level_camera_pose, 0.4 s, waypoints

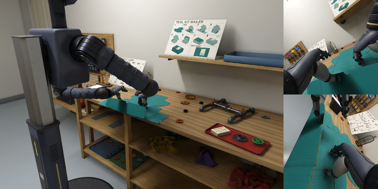R 8 583 1367, 9 99 7, -52 -1 85, 52, tips 16 13 124, 22 80 125, 4 80 126, -12 81 122, -27 83 109. L -139 505 1397, 40 77 50, -28 62 -73, 83, tips 21 -3 126, 21 -102 126, 4 -101 125, -12 -102 122, -28 -101 104. Base. Camera 1381, 0 33 94, 100 1 0
R502646592509599507448499585052t500500500i500500500m500500500r500500500l500500500 L465626599540577550472562427083t500500500i500500500m500500500r500500500l500500500 B500500500

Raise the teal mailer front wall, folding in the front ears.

R502651591509599505447500585053t498502500i501507500 L456626590533570564473572436088t496506499i500501499
